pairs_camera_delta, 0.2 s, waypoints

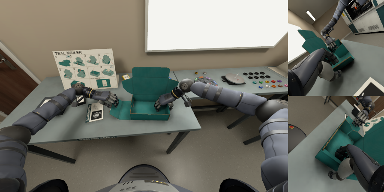R 134 92 646, 6 66 75, -100 6 3, 64, tips 15 8 124, 21 88 125, 3 85 125, -12 86 121, -27 88 109. L -201 66 629, 49 63 60, -86 27 43, 28, tips 15 -26 124, 21 -68 125, 4 -69 125, -12 -69 122, -28 -72 109. Base. Head 0 48. Camera 1410, 0 -67 -74

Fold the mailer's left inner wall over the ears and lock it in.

R: position x=+4 y=+10 z=+9 rotation rx=-0.5 ry=+1.5 rz=-1.7 grip=-1 thumb thumb_x=+0 thumb_y=+0 thumb_z=+0 index index_x=+1 index_y=-7 index_z=+1 middle middle_x=-1 middle_y=+5 middle_z=+1 ring ring_x=+0 ring_y=+1 ring_z=+0 little little_x=+0 little_y=+0 little_z=+0 | L: position x=+0 y=+0 z=+3 rotation rx=+0.5 ry=+0.3 rz=+0.4 grip=-5 thumb thumb_x=+0 thumb_y=-4 thumb_z=+0 index index_x=+0 index_y=+4 index_z=+0 middle middle_x=+0 middle_y=+5 middle_z=+0 ring ring_x=+0 ring_y=+5 ring_z=+0 little little_x=+0 little_y=+5 little_z=+0 | base forward=+0 left=+0 turn_left=+0.0
